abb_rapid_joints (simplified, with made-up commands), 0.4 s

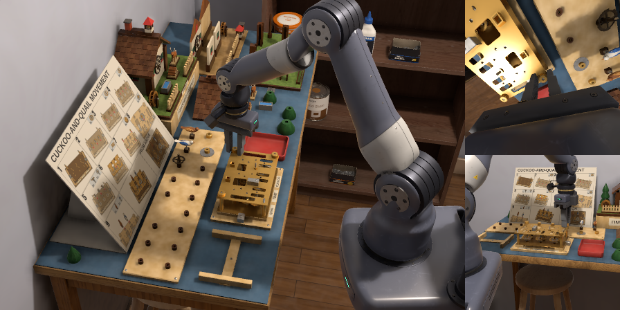R joints 42 42 86 0 53 -104, 407 -315 82, -1 0 -100, 88 -47 -1, 20. Torso joints 532. Camera 461 956 1160, -3 -76 -65, -100 3 0
MoveAbsJ [42.1,42.5,85.5,-0.5,52.6,-103.9], v10, fine, tool0;
g_MoveTo 20.5;
Set_torso [532.0];

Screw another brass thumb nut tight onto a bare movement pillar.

MoveAbsJ [42.2,42.2,85.9,-0.4,51.9,-158.8], v10, fine, tool0;
